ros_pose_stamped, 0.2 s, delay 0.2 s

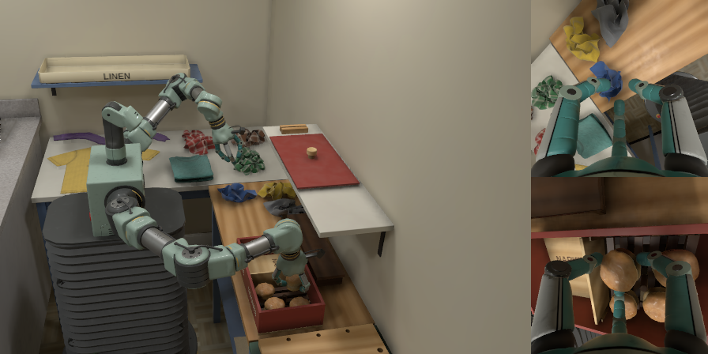R 546 -409 81, 22 25 -94, -52 -78 -34, 53, tips 0 -34 146, 30 18 146, -29 16 146. L 449 160 231, 37 -4 -93, -11 -99 0, 32, tips 0 24 146, 21 -12 146, -20 -12 146. Base. Camera 127 -1621 1156, 22 85 -49, 97 -22 4
right_pose: {position: {x: 0.5465, y: -0.4086, z: 0.0811}, orientation: {x: -0.942, y: 0.288, z: -0.071, w: 0.156}}
right_gripper: {position: 0.0525}
right_thumb: {thumb_x: 0.0000, thumb_y: -0.0344, thumb_z: 0.1462}
right_index: {index_x: 0.0304, index_y: 0.0183, index_z: 0.1463}
right_middle: {middle_x: -0.0286, middle_y: 0.0163, middle_z: 0.1457}
left_pose: {position: {x: 0.4490, y: 0.1596, z: 0.2311}, orientation: {x: 0.980, y: -0.053, z: 0.190, w: 0.011}}
left_gripper: {position: 0.0316}
left_thumb: {thumb_x: 0.0000, thumb_y: 0.0239, thumb_z: 0.1465}
left_index: {index_x: 0.0207, index_y: -0.0116, index_z: 0.1464}
left_middle: {middle_x: -0.0205, middle_y: -0.0122, middle_z: 0.1461}
base: {forward: 0.0000, left: 0.0000, turn_left: 0.000}

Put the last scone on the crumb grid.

right_pose: {position: {x: 0.5504, y: -0.4092, z: 0.0493}, orientation: {x: -0.943, y: 0.288, z: -0.071, w: 0.152}}
right_gripper: {position: 0.0376}
right_thumb: {thumb_x: 0.0000, thumb_y: -0.0291, thumb_z: 0.1446}
right_index: {index_x: 0.0254, index_y: 0.0143, index_z: 0.1443}
right_middle: {middle_x: -0.0229, middle_y: 0.0136, middle_z: 0.1445}
left_pose: {position: {x: 0.4483, y: 0.1594, z: 0.2314}, orientation: {x: 0.980, y: -0.053, z: 0.190, w: 0.012}}
left_gripper: {position: 0.0319}
left_thumb: {thumb_x: 0.0000, thumb_y: 0.0238, thumb_z: 0.1461}
left_index: {index_x: 0.0208, index_y: -0.0116, index_z: 0.1463}
left_middle: {middle_x: -0.0208, middle_y: -0.0123, middle_z: 0.1462}
base: {forward: 0.0000, left: 0.0002, turn_left: 0.000}
